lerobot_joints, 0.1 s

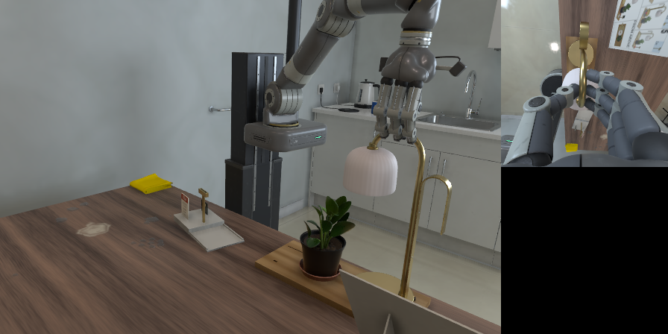R joints 11 41 -21 55 -21 106 20, 680 -249 457, -2 0 -100, 14 -99 0, 5, tips 0 -19 175, 30 11 178, 0 9 178, -30 10 178. Torso joints 813. Base. Camera 1103 -1027 616, -73 61 -29, 64 77 3
{"j1.pos": 11.1, "j2.pos": 40.6, "j3.pos": -21.3, "j4.pos": 54.7, "j5.pos": -20.5, "j6.pos": 106.0, "j7.pos": 19.8, "grip.pos": 3, "thumb_x.pos": 0.0, "thumb_y.pos": -18.8, "thumb_z.pos": 174.7, "index_x.pos": 30.3, "index_y.pos": 10.9, "index_z.pos": 177.5, "middle_x.pos": 0.0, "middle_y.pos": 9.1, "middle_z.pos": 177.7, "ring_x.pos": -30.3, "ring_y.pos": 10.1, "ring_z.pos": 177.8, "t1.pos": 813.0, "forward.pos": 0.0, "left.pos": 0.0, "turn_left.pos": 0.0}

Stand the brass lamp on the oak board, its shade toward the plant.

{"j1.pos": 11.3, "j2.pos": 40.8, "j3.pos": -21.2, "j4.pos": 54.5, "j5.pos": -20.7, "j6.pos": 106.6, "j7.pos": 19.0, "grip.pos": 0, "thumb_x.pos": 0.0, "thumb_y.pos": 4.9, "thumb_z.pos": 163.3, "index_x.pos": 30.3, "index_y.pos": -2.7, "index_z.pos": 171.8, "middle_x.pos": 0.0, "middle_y.pos": -0.9, "middle_z.pos": 173.4, "ring_x.pos": -30.3, "ring_y.pos": -6.8, "ring_z.pos": 169.8, "t1.pos": 813.4, "forward.pos": 0.0, "left.pos": 0.0, "turn_left.pos": 0.0}
